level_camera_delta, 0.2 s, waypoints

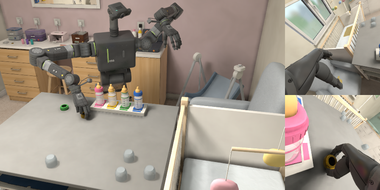R -363 832 1313, 0 100 0, 54 0 -84, 47, tips 15 16 124, 23 78 125, 6 78 125, -10 40 64, -21 39 58. L 166 502 1565, 8 98 -15, -47 17 86, 96, tips 15 12 123, 21 -106 124, 4 -106 125, -13 -107 122, -28 -104 102. Base. Camera 848, -1 47 88, 100 2 0

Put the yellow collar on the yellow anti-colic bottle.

R505485503500493500484t502523495i499487498m500488497r500500497l501500498 L500500500 B500500500
